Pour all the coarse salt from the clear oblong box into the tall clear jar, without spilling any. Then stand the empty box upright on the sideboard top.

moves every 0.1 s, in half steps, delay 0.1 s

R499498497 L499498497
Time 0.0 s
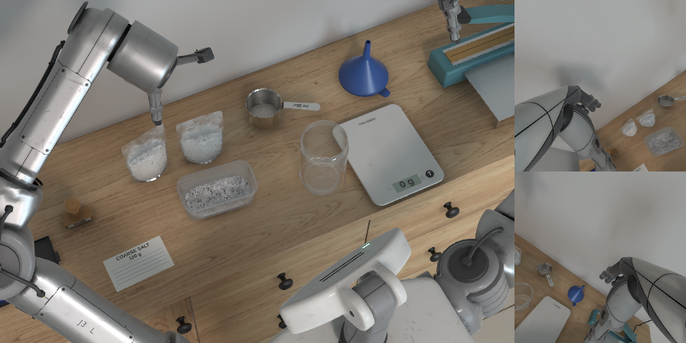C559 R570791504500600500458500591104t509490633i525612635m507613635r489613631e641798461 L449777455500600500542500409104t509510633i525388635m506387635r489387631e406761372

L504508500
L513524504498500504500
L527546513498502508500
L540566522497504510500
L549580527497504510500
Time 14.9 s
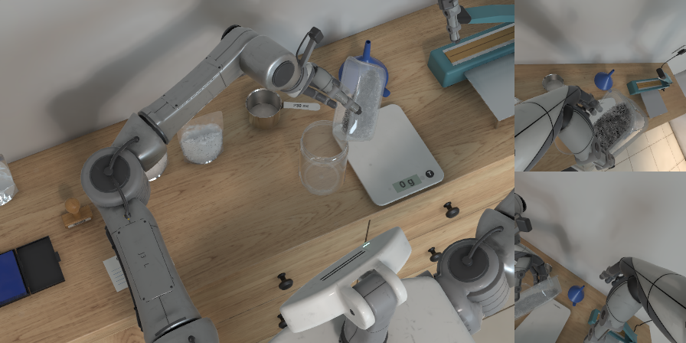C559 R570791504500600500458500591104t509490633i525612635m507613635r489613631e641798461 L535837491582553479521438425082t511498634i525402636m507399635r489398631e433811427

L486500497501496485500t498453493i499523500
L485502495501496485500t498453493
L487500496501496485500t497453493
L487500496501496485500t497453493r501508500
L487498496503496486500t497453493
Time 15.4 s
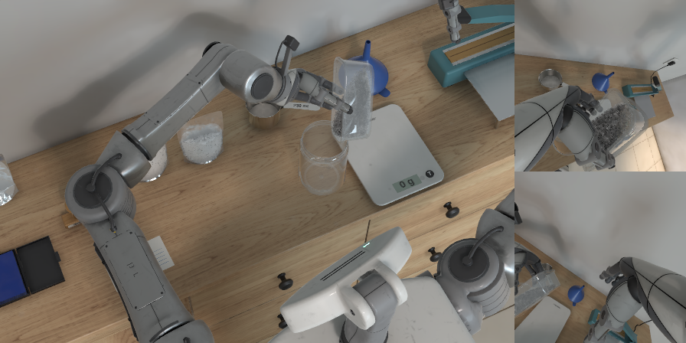C559 R570791504500600500458500591104t509490633i525612635m507613635r489613631e641798461 L531837491590540484515436425082t511498634i525402636m507399635r489398631e425820423

L487498496503494486500t497453493
L487498496503494486500t497453493r501509501
L487498496503496486500t497453493
L487500496503496486500t497453493
L487500496501496485500t497453493
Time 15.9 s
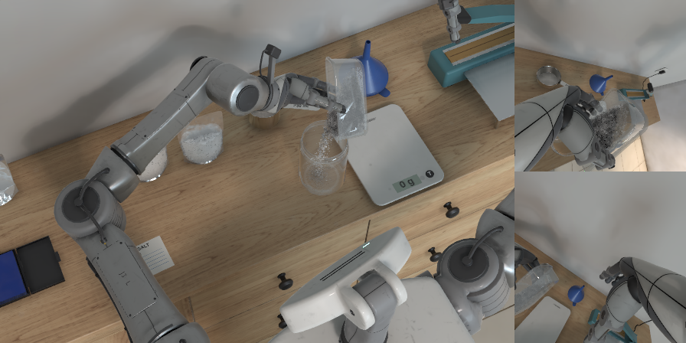C559 R570791504500600500458500591104t509490633i525612635m507613635r489613631e641798461 L529837491595530488511436424082t511498634i525402636m507399635r489398631e420826421

L487498496503496486500t497453493
L487498494503496486500t497453493
L487500494503496486500t497453493
L486502493503496486500t497453493
L486500493503496486500t497453493
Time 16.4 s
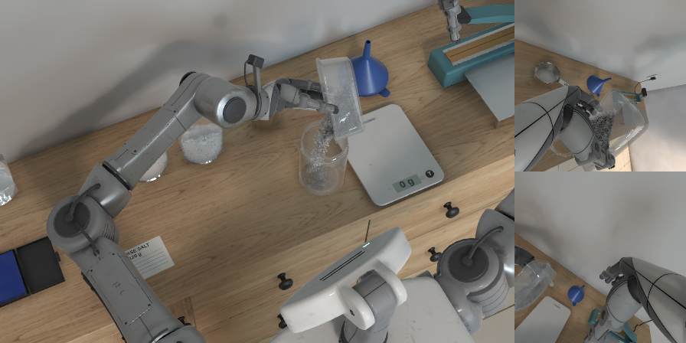C559 R570791504500600500458500591104t509490633i525612635m507613635r489613631e641798461 L526837491598518492506436423082t511498634i525402636m507399635r489398631e416833417

L487500494503494486500t497453493
L487502494503496486500t497453493
L488502492503496486500t497453493
L487502494503496486500t497453493
L487502494503494486500t497453493
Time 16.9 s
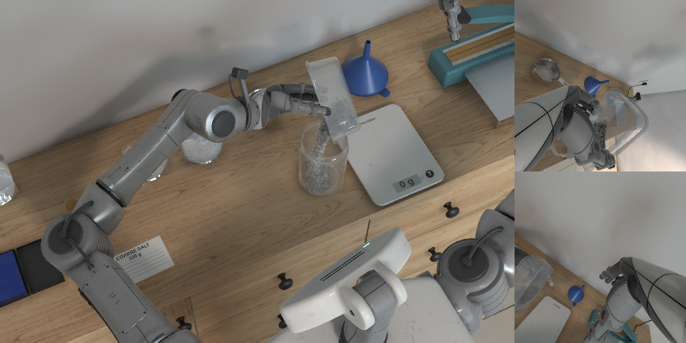C559 R570791504500600500458500591104t509490633i525612635m507613635r489613631e641798461 L523837490600506496501438422082t511498634i525402636m507399635r489398631e413842413

L488502492505494485500t497453493
L488502492505496485500t497453493
L487504491504496484500t497453493
L487504491504494482500t497453493
L486506493505494480500t497453493m500515499
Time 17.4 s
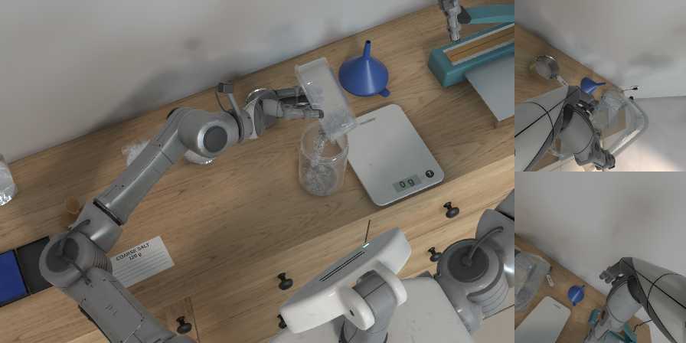C559 R570791504500600500458500591104t509490633i525612635m507613635r489613631e641798461 L520838489600493501497440420082t511498634i525402636m507399636r489398631e411851408

L487506491507494481500t497453493
L487506491506494483500t497453493
L491504491504496487500t497453493
Lt497453493
Lt497453493
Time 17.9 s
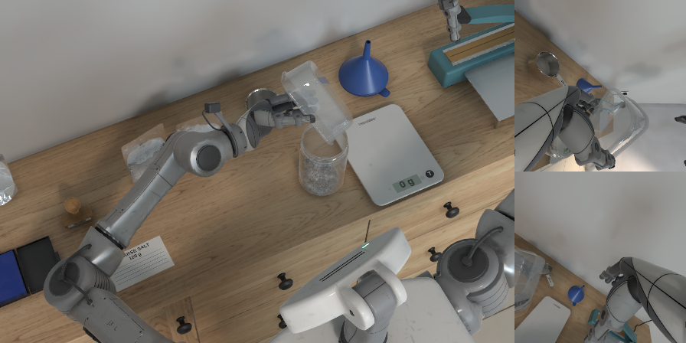C559 R570791504500600500458500591104t509490633i525612635m507613635r489613631e641798461 L516839488598479505492445417082t511498634i525402636m508399636r490398631e411863402

L499498497t497453493
Lt497453493
Lt497453493
Lt497453493r500508501
Lt497453493
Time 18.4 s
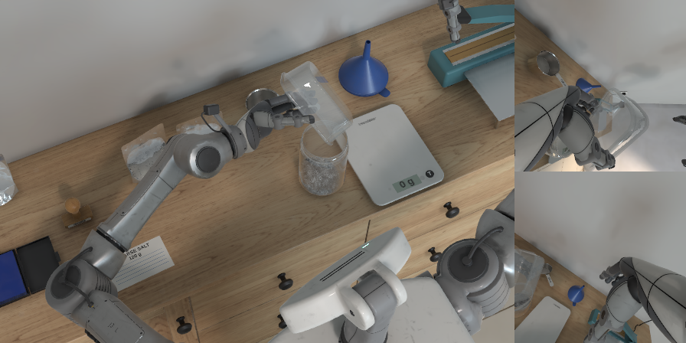C559 R570791504500600500458500591104t509490633i525612635m507613635r489613631e641798461 L516839488597478505492445417082t511498634i525402636m508399636r490398631e411864402

Lt497453493
Lt497453493
Lt498453493
Lt498453493
Lt498453493
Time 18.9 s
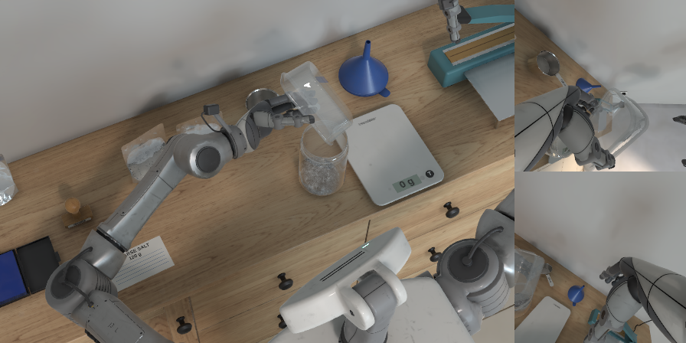C559 R570791504500600500458500591104t509490633i525612635m507613635r489613631e641798461 L516839488597478505492445417082t511498634i525402636m508399636r489398631e411864402

Lt498453493
Lt498453493
Lt498453493
Lt498453493
Lt498453493m499515498
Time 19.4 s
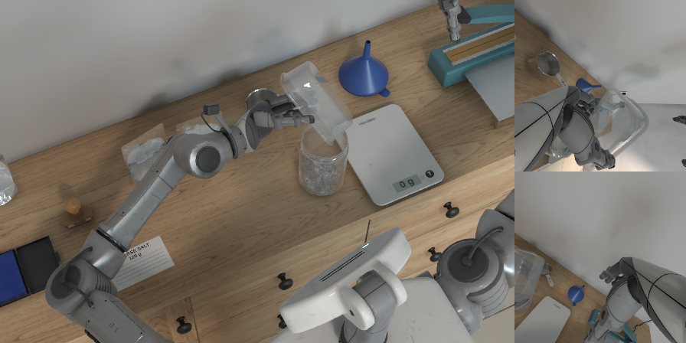C559 R570791504500600500458500591104t509490633i525612635m507613635r489613631e641798461 L516839488597478505492445417082t511498634i525402636m508399636r489398631e411864402

Lt498453493
Lt498453493
Lt498453493
Lt498453493
Lt498453493
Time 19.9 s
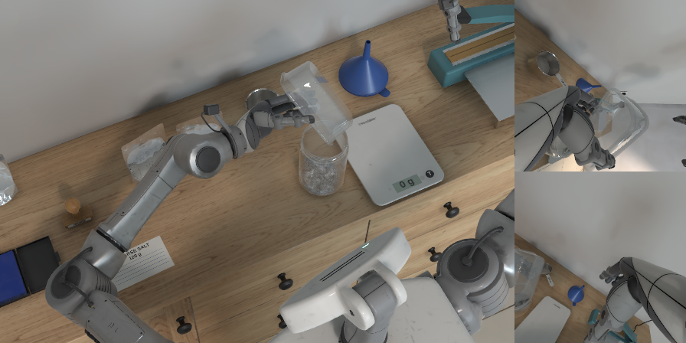C559 R570791504500600500458500591104t509490633i525612635m507613635r489613631e641798461 L516839488597478505492445417082t511499634i525402636m508400635r489398631e411864402

L499494497498500504500t498453493e495482506
L499484497496504512500t498453493e487456513
L496474496495506520500t498453493
L492466494493510528500t498453493
L486464493492512534500t498453493
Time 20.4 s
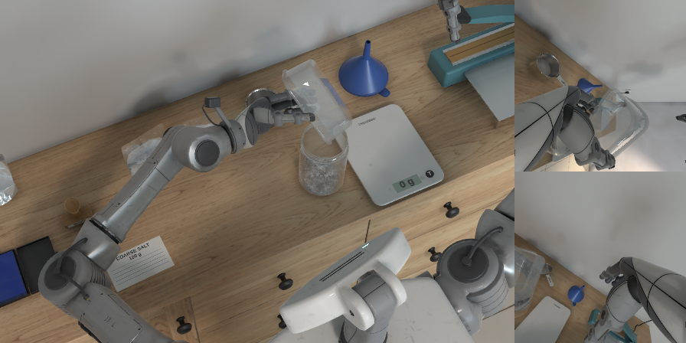C559 R570791504500600500458500591104t509490633i525612635m507613635r489613631e641798461 L516837488599485504494443418082t511499634i525402636m508400635r489398631e409856404

L479466492490512538500t498453493
L478472489492512538500t498453493
L475478488492514538500t498453493
L473482487492514538500t498453493
L469488487494514539500t498453493
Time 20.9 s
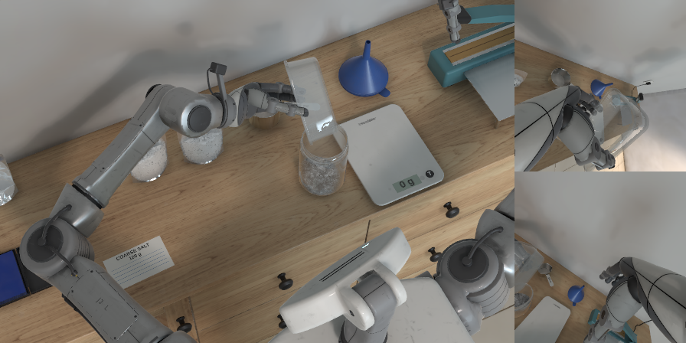C559 R570791504500600500458500591104t509490633i525612635m507613635r489613631e641798461 L510831485598520491506436424082t511499634i525402636m508400635r489398631e406829409

L469492487497514538500t498453493
L467496486497512538500t498453493
L467500486497512538500t499453493
L468504484497514538500t499453493
L466510483498514539500t499453493
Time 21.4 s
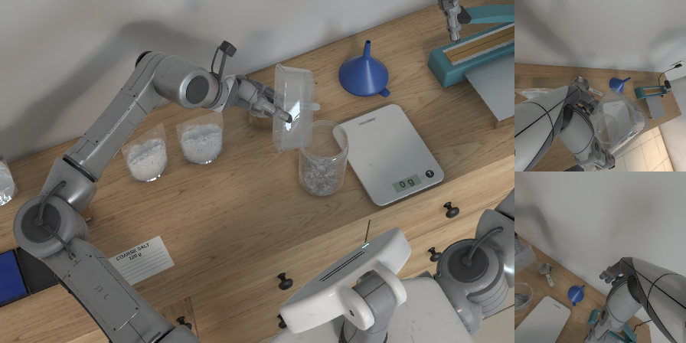C559 R570791504500600500458500591104t509490633i525612635m507613635r489613631e641798461 L502832482586548481519437425082t511499634i525402636m508400635r489398631e407816410

L465512485500512540500t499453493
L465514485500512540500t499453493
L466518483501514538500t499453493
L466522483501514538500t499453493m498514499
L466526483503512539500t499453493
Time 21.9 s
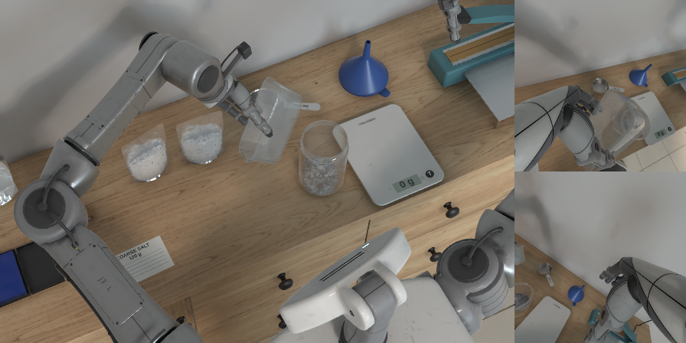C559 R570791504500600500458500591104t509490633i525612635m507613635r489613631e641798461 L492837479561574472531445422082t511499634i525402636m508400635r489398631e410804410

L466526483503512539500t499453493
L468530484505514538500t499453493
L468534484505514538500t499453493
L470536483505512538500t499453493
L472538484505512538500t499453493
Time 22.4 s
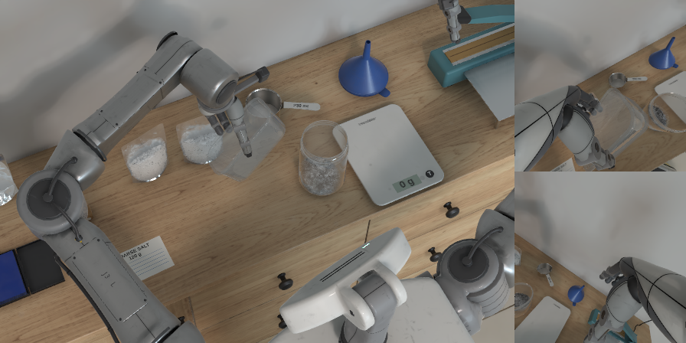C559 R570791504500600500458500591104t509490633i525612635m507613635r489613631e641798461 L482846475529591470538460417082t511499634i525402636m507399635r489398631e412797410

L474542485508512538500t499453493
L474544485508512538500t499453493
L478548487510514538500t499453493
L482552487510514538500t499453493
L487556489511512537500t499453493e531490522
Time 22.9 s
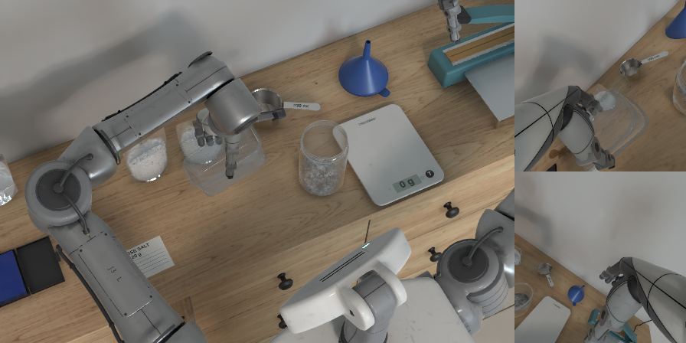C559 R570791504500600500458500591104t509490633i525612635m507613635r489613631e641798461 L474858472494597475539479410082t511499634i525402636m507399635r489398631e416793411

L491560491512512535500t499453493e537500529
L497566492511512532500t499453493
L499570493509508527500t499453493
L500570496506504514500t499453493
L499562497t499453493
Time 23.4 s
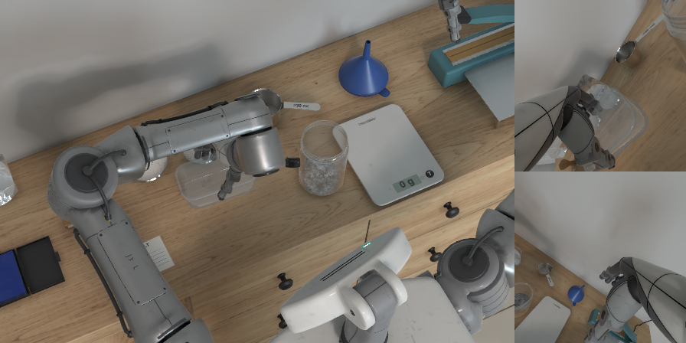C559 R570791504500600500458500591104t509490633i525612635m507613635r489613631e641798461 L471876471462592487533500406082t511499634i525402636m507399635r489398631e425796420

L499544497t499453493
L499526497t499453493
L500512496500500500500t499453493
Lt499453493r500507500
Lt499453493
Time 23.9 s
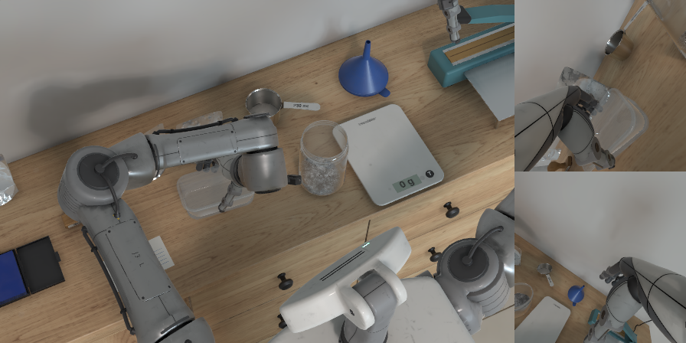C559 R570791504500600500458500591104t509490633i525612635m507613635r489613631e641798461 L471885471462591487532500405082t511499634i525402636m507400635r489398631e426800422

R497498496 Lt499453493
Lt498471498i499514500m500509499r500505501
Lt500495500i500502500m500502500r500501500
Lt500501500i500499500m500499500r500499500
hold
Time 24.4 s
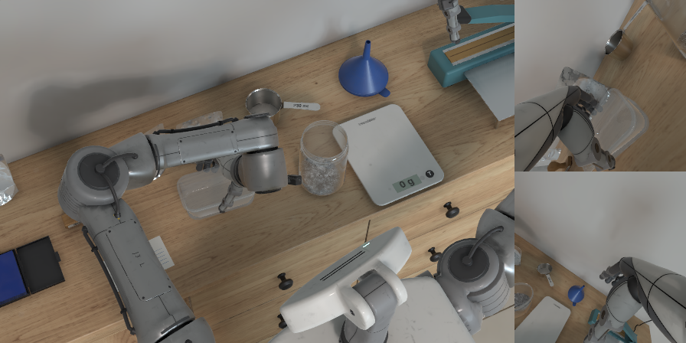C559 R570791504500600500458500591104t509490633i525612635m507613635r489613631e641798461 L471885471462591487532500405084t510500634i525401635m507399635r489398631e426800422

Li500500501m500499500r500499500
Lt500499500i500499500m500499500r500498500
Lt500502500i500497500m500496500r500496500
Lt499506500i500492500m499491500r500492500
Lt499510499i499487499m499490500r500492500
Lt499506499i499492499r500494500
Lm500498500
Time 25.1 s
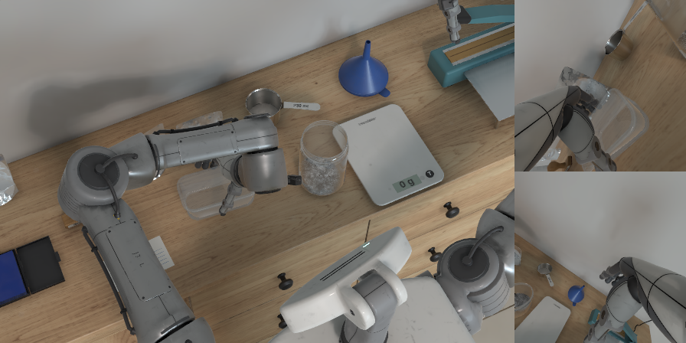C559 R570791504500600500458500591104t509490633i525612635m507613635r489613631e641798461 L471885471462591487532500405104t509510633i525388635m506388636r489388631e426800422

hold
hold
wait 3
L501494498
L504482500
L511464501
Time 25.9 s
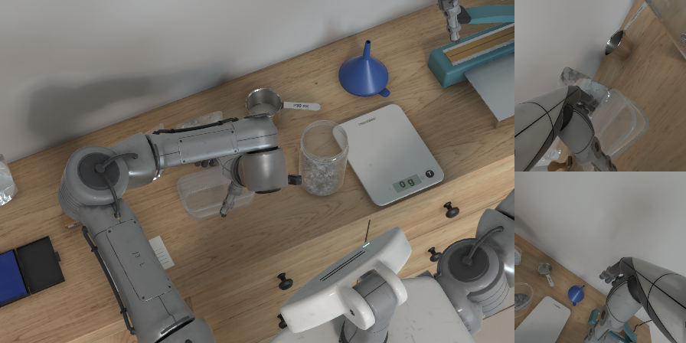C559 R570791504500600500458500591104t509490633i525612635m507613635r489613631e641798461 L471884471462591487532500405104t509510633i525387635m506387636r489387631e426800421

L516442504
L520426505
L524414505
L522418504
L518434504
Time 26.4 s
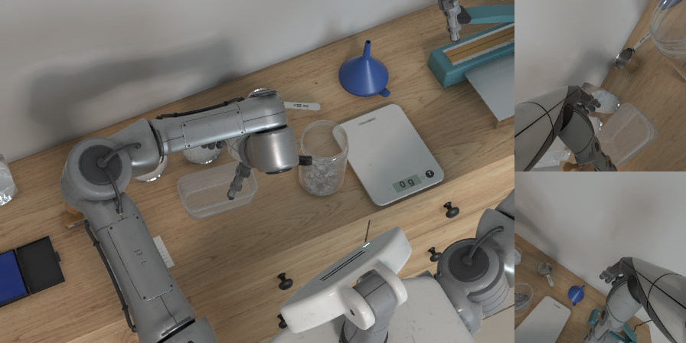C559 R570791504500600500458500591104t509490633i525612635m507613635r489613631e641798461 L476867473462591487532500405104t509510633i525387635m506387636r489387631e429791420

L513456502
L505478498
hold
hold
hold
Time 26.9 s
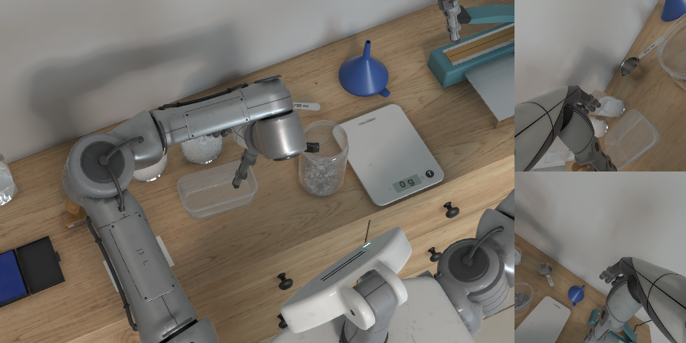C559 R570791504500600500458500591104t509490633i525612635m507613635r489613631e641798461 L478860473462591487532500405104t509510633i525387635m506387636r489387631e431786419

hold
hold
hold
hold
hold
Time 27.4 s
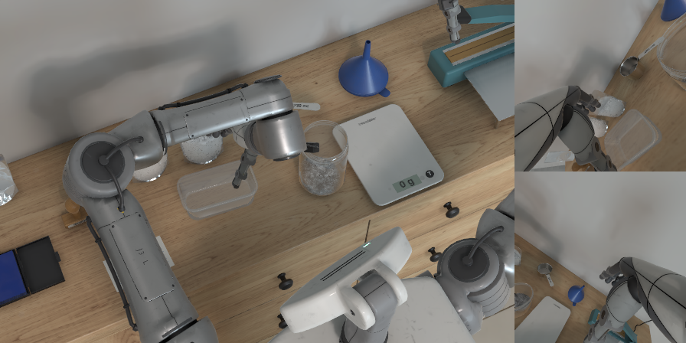C559 R570791504500600500458500591104t509490633i525612635m507613635r489613631e641798461 L478860473462591487532500405104t509510633i525387635m506387636r489387631e431786419

done
